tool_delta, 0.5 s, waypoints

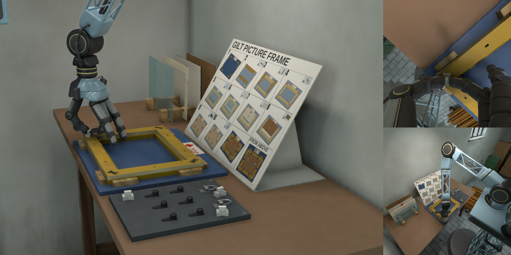R -308 502 1475, -1 100 0, 92 1 -39, 8, tips 0 -18 158, 30 98 175, 0 14 161, -30 100 174. Base. Camera 538, 0 31 95, 100 0 0

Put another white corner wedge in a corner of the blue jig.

R450550474500500517511t500495500i500522485m500506499r500520486 B500500500
